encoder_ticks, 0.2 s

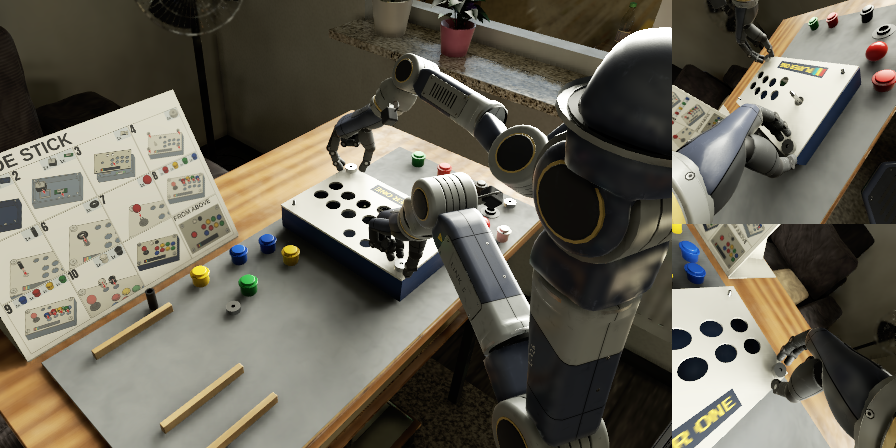R joints -26 49 54 56 -11 -65 -50, 621 -132 80, 0 -1 -100, 88 47 -1, 30, tips 15 24 124, 23 69 125, 6 69 125, -10 40 63, -21 39 58. L joints -21 -4 -7 112 -1 -73 3, 358 34 80, -1 0 -100, -90 43 1, 30, tips 15 -25 125, 24 -69 125, 6 -69 125, -10 -40 65, -21 -39 58. Torso joints 684. Base. Camera -35 630 715, 53 -58 -62, -73 -68 2
1754,2604,2666,2683,1921,1306,1475,30,15,24,124,23,69,125,6,69,125,-10,40,63,-21,39,58,1807,2004,1969,3322,2032,1221,2078,30,15,-25,125,24,-69,125,6,-69,125,-10,-40,65,-21,-39,58,684,0,0,2048

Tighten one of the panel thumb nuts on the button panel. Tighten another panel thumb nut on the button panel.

1873,2666,2629,2531,1999,1210,1208,21,15,29,124,23,64,125,6,64,125,-10,41,66,-21,39,60,1773,2023,1887,3302,1818,1155,2436,20,15,-31,125,24,-64,125,6,-66,125,-10,-41,66,-21,-40,59,684,0,0,2048
